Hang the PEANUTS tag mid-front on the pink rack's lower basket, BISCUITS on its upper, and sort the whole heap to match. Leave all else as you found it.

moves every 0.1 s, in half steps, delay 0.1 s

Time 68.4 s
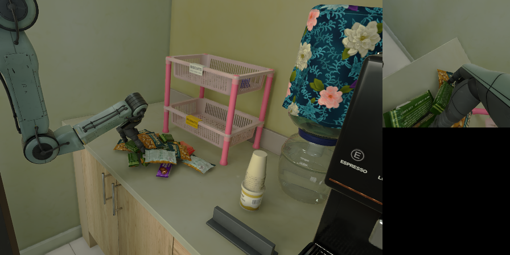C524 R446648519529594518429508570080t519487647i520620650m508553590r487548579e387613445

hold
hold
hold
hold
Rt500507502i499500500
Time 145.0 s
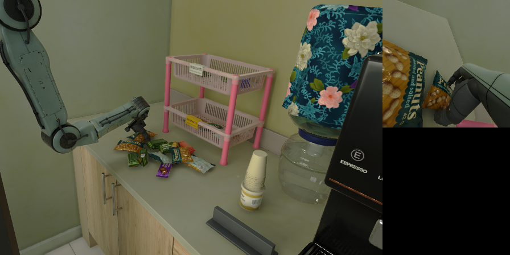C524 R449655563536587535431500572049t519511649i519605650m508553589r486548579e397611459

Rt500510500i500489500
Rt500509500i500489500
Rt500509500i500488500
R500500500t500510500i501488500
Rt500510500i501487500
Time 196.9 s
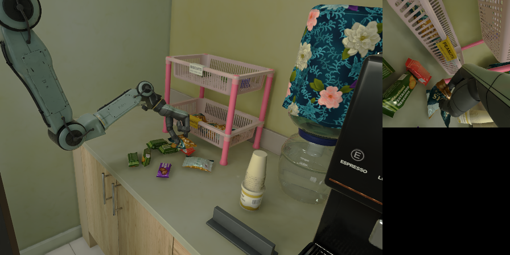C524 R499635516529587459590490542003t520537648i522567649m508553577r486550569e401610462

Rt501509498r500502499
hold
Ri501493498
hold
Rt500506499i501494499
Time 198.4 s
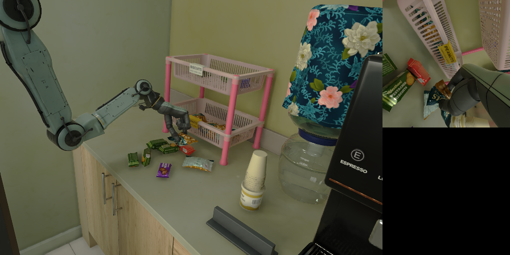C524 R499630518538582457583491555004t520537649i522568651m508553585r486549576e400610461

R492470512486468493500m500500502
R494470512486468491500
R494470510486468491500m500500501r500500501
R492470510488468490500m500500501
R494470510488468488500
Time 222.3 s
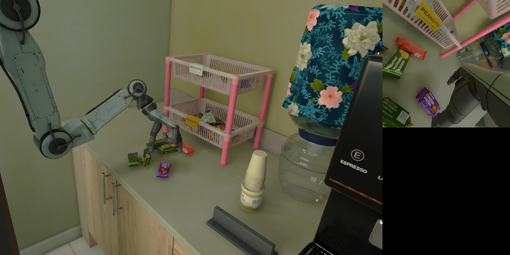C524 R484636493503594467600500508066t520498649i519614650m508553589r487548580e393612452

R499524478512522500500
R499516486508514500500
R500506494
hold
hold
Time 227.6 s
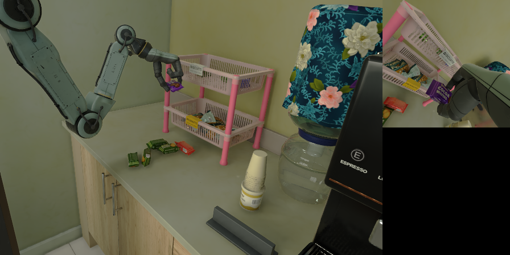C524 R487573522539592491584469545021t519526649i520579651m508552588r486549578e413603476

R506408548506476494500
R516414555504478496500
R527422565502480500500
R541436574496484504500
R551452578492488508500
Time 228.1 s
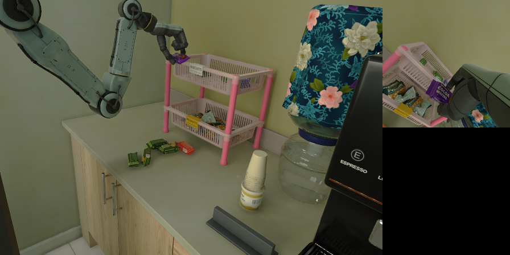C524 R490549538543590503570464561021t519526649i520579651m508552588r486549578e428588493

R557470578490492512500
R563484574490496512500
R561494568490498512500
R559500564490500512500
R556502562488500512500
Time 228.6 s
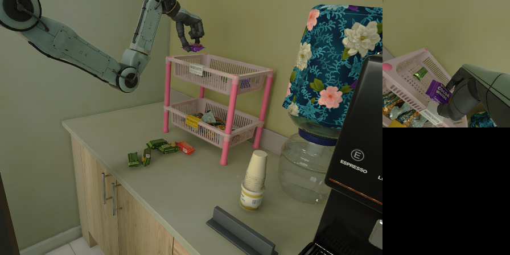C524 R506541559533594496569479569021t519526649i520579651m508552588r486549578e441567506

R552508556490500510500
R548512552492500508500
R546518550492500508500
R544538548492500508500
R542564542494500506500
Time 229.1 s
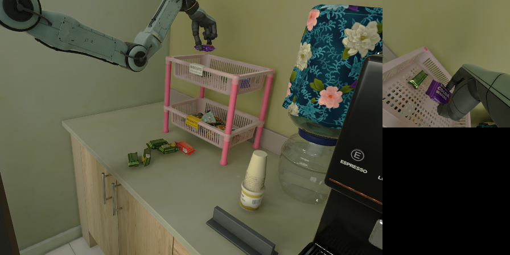C524 R520543575521597485571496570021t519526649i520579651m508552588r486549578e448545513

R529584529496500502500
R517592515
R508594508
R504590502502502500500
R502580502
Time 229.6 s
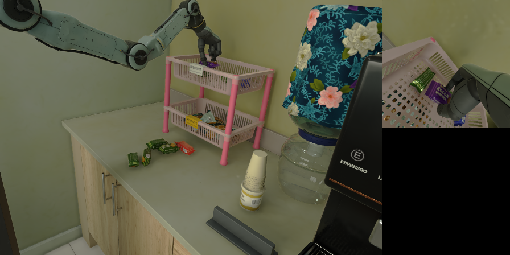C524 R526564581518597482571500570021t519526649i520579651m508552588r486549578e447550512

R502566502
R502538502
R500514500
hold
hold
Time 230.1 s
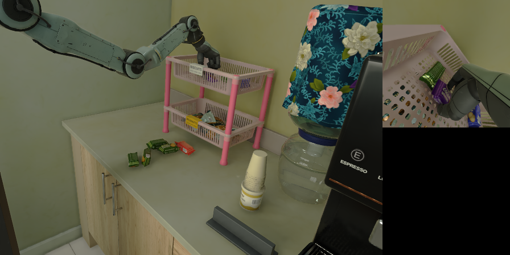C524 R526577582518597482571500570020t519526649i520579651m508552588r486549578e445556510

hold
Rt500502500i500498499
R500506498t500493502i499509502m500500501r500500501
Rt500475502i499530502
R500502500t501467499i499539499m500500502r500499502
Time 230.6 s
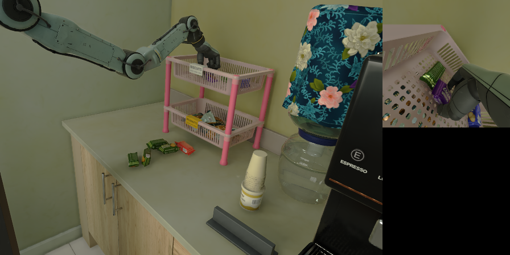C524 R526577582518597482571500570024t519524649i520581651m508552588r486549578e445557510

R500474500t501471497i501535495
R498444498i501518496r500500501
R496416496
R494402492
R490396488500500498500
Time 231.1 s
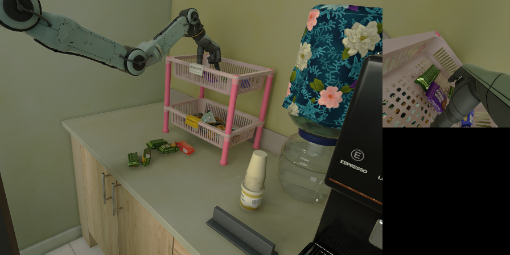C524 R526567581518597482571500570082t520488648i520625648m508552590r486548580e446552511

R483402483502500498500
R471424471504500496500
R460446458508500492500
R456464452508500492500
R454480448510500492500
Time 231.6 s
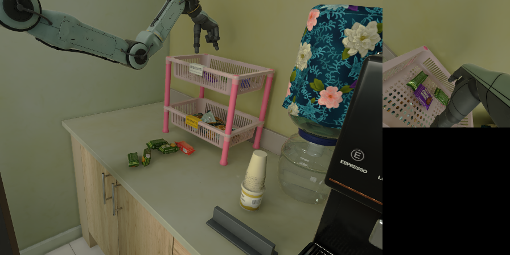C524 R520544575523596486571493570082t520487647i520626648m508552590r486549580e447549512

R450496444510500490500
R448502442510500490500
R444504440510500490500
R441508436512500488500
R435520432512502488500
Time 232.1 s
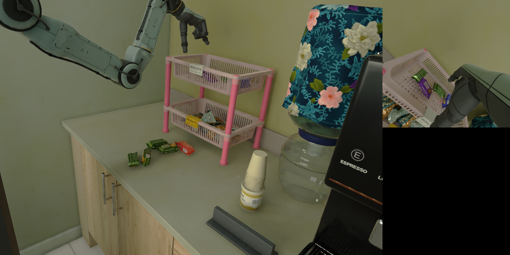C524 R506541559533594497569478569082t520487647i520626648m508552590r486549580e441567506

R431534431510504490500
R434552439506506494500
R440570450502506498500
R451588468498506502500
R463598481496508504500
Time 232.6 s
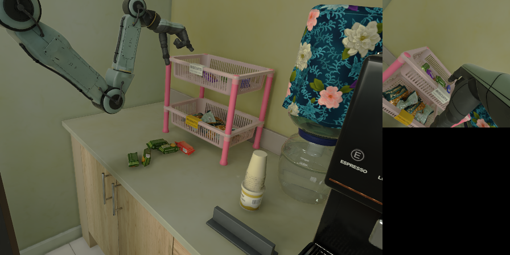C524 R489551542542591505569465564082t520487647i520626648m508552590r486549580e426589493

R474602493492510506500
R480604501490510510500
R484606507490508512500
R486604507492508510500
R484602507492508510500
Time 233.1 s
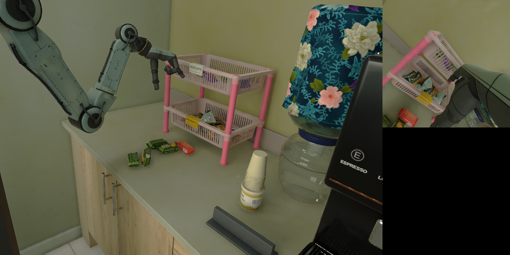C524 R481580540536593496576474560082t520487647i520626648m508552590r486549580e410602480

R484602507492508510500
R484602507492508510500
R484602507494508510500
R486602505494508510500
R486604505492508510500
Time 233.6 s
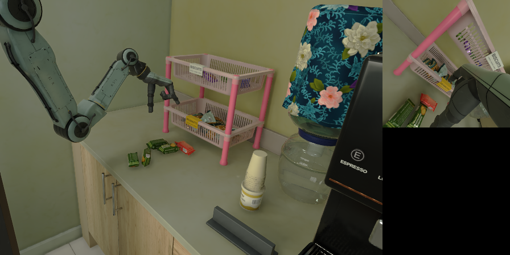C524 R477609542525596486583486554082t520487647i520626648m508552590r486549580e402607471

R484602507494508512500
R484600507494508512500
R488584504494508508500
R492562502498506506500
R494534502500502504500
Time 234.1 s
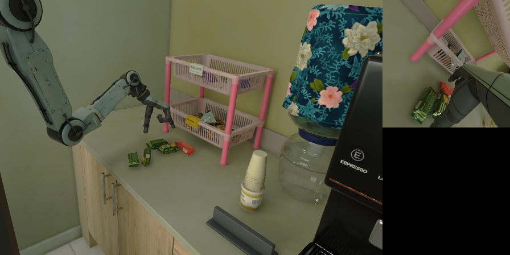C524 R472636543514596478588498548082t520487647i520626648m508552590r486549580e398609467

R498510500
hold
hold
hold
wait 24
R498514500
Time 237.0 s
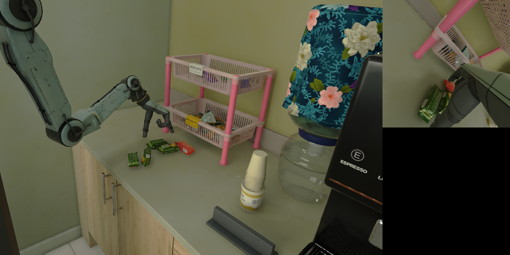C524 R472641543512597478588500547082t520487647i520626648m508552590r486549580e398609467

R496526498
R498520498
hold
hold
hold
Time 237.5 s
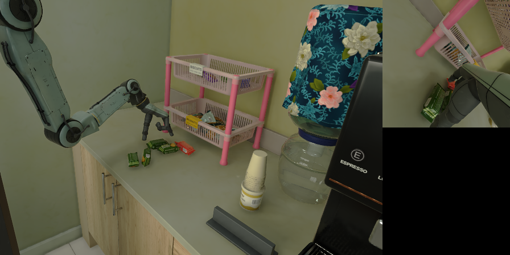C524 R471645543512597478588500547082t520487647i520626648m508552590r486549580e397610466

R500504500
R500530500
R500554500
R500552500
R500536500
R498518500
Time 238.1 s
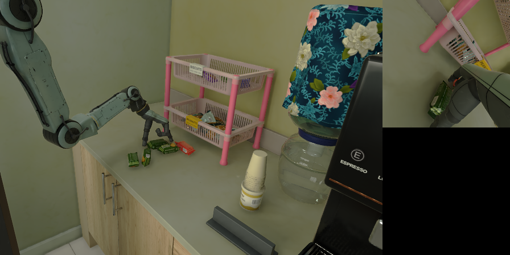C524 R471653543512597477588500547082t520487647i520626648m508552590r486549580e396610464

hold
hold
hold
hold
Rt500508501i500491502
Rt500511501i500488502
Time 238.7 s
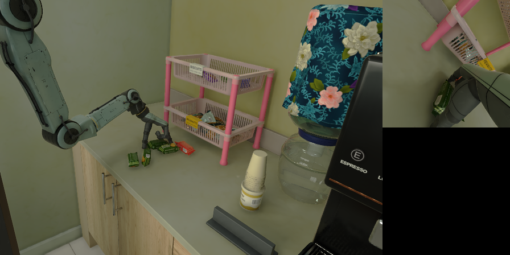C524 R471656543512597478588500547082t520488647i520625648m508552590r486549580e396610464

Rt500513501i500487501
Rt500511500i500489500
Rt499511500i499490500
Rt499512500i499488500
Rt500513500i500487500
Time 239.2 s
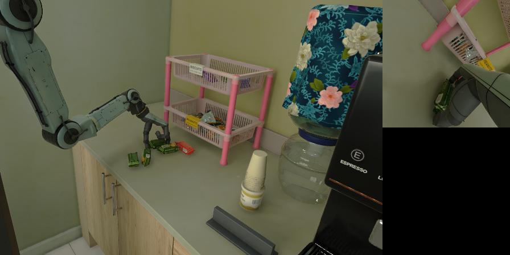C524 R471656543512597478588500547057t519504648i519608650m508552590r486549580e396610464

Rt501504500i501497500
Rt501508500i501494500m500500498r500500498
Rt501513500i501490500m500499496r500500496
R500492500i501488500
R500472500t501513500i501488500m500500496r500500496
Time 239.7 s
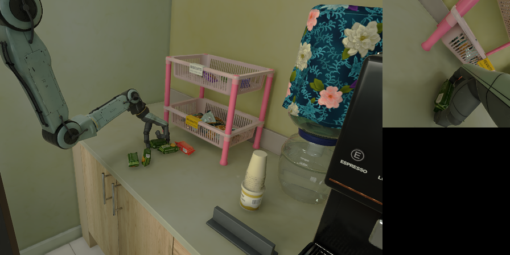C524 R471655543512597478588500547048t520510648i520602650m508552587r487549577e396610464

R500450500t500512500i500488500m500500496r500500497
R500434500t500512500m500500496r500500497
R500432500i501489500m500500496r500501497
R500444500m500500496r500501497
R502462500t500512499i501489500m500500496r500501497
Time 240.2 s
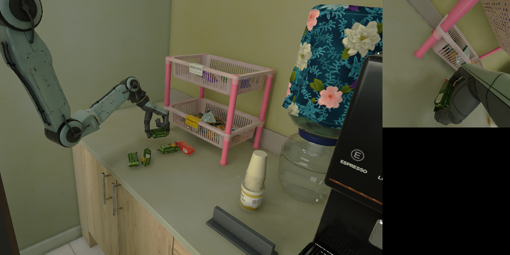C524 R471640543512597478588499547045t519512649i520600650m508552581r486549572e397609466

Rr500501497
R500496500m500501498r500501497
Rr500501498
Ri501488499m500502499r500501499
Rm500501499
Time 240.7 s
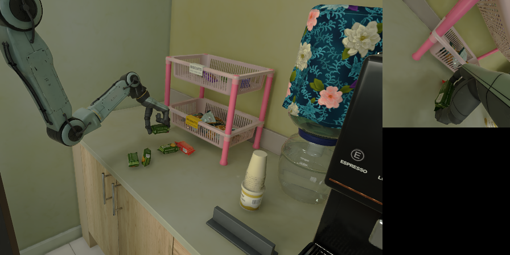C524 R471637543512597478588500547043t519514649i520600650m508553577r486551568e398609467

Rt501511499m500501499
Rt501512499
Ri501489499
Ri501489500
hold
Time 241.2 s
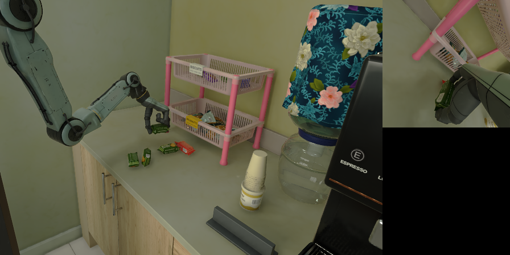C524 R471637543512597478588500547042t519515648i520598650m508554576r486551568e398609468

hold
hold
R502472500502498496500
R502442502504494492500
R504416504506492490500
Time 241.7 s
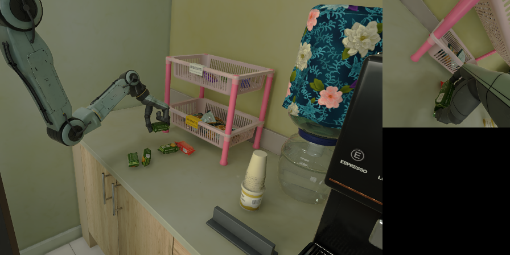C524 R472633543515597479588497548042t519515648i520598650m508554576r486551568e398609468

R506400504508492488500
R508394504507492486500
R506396504507492486500
R506396504508492488500
R508396504508490488500
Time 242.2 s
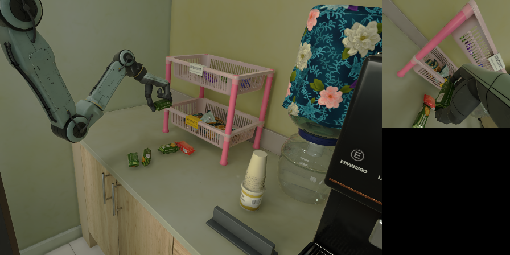C524 R474605544528595488582483555042t519515648i520598650m508554576r486551568e400607472

R508396504508490488500
R506394504508492490500
R506394504508492490500
R508396504508492490500
R508396506508492492500
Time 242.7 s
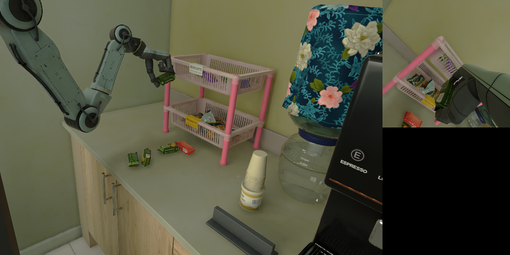C524 R476572546540592500573468560042t519515648i520598650m508554576r486551568e409600485

R510396508506490492500
R521400519504490496500
R531406533502492498500
R544424552498494502500
R555444568494496506500
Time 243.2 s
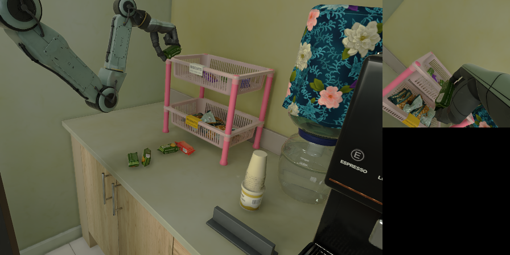C524 R482547552543590505567464564042t519515648i520598650m508554576r486551568e421588498

R559466576492498510500
R561484578490498512500
R559496574490498510500
R555500568490500510500
R551502566490500510500
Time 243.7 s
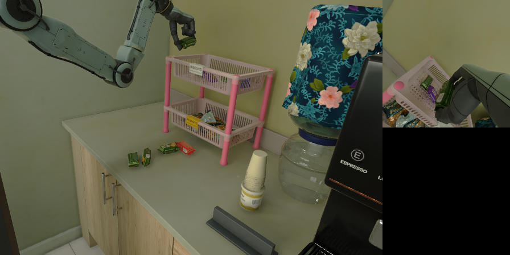C524 R498541572533594496569478569042t519515648i520598650m508554576r486551568e433567512

R546500562492500508500
R544502558494500506500
R544504556494500506500
R540510550494500506500
R534516545494498506500
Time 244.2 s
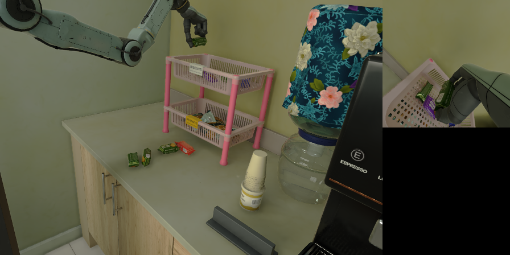C524 R510541588524596487571491570042t519515648i520598650m508554576r486551568e440547519

R532520543496498506500
R532532541496500504500
R530556539496500504500
R525576533498500504500
R519586521
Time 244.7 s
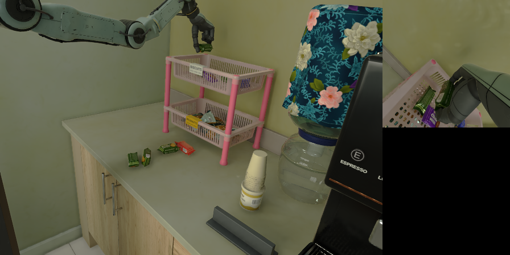C524 R519551599518597481571500570042t519515648i520598650m508554576r486551568e443531523

R510588512
R504578504
R502556502
R500528502
hold
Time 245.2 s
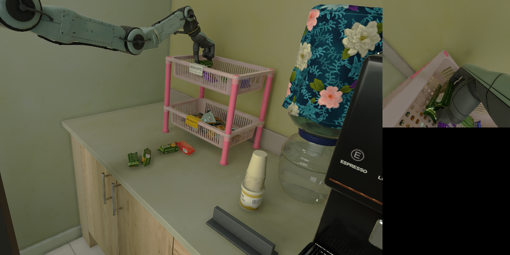C524 R521569602518597482571500570041t519515648i520598650m508554576r486551568e443536521

hold
hold
hold
hold
R500502500t500508500i500492500m500500501r500500501
